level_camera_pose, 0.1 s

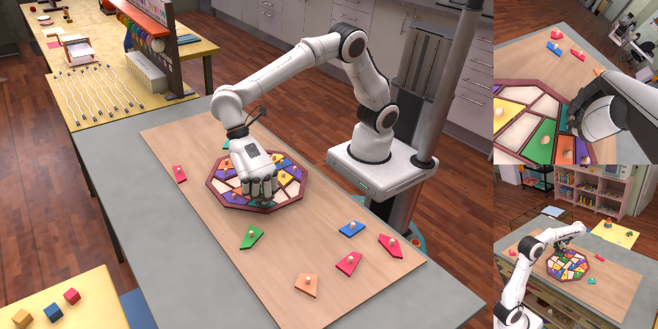R 31 749 836, 1 100 -1, 55 -1 -84, 4, tips 21 53 177, 34 82 178, 9 75 178, -14 58 86, -30 57 78. Base. Camera 797, -1 60 80, 100 1 0
R508687459501600499555499416004t500500500i500500500m500500500r500500500l500500500 B500500500

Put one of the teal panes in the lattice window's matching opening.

R508686459501600499555499416011t500495500i500505500m500506500l501500500
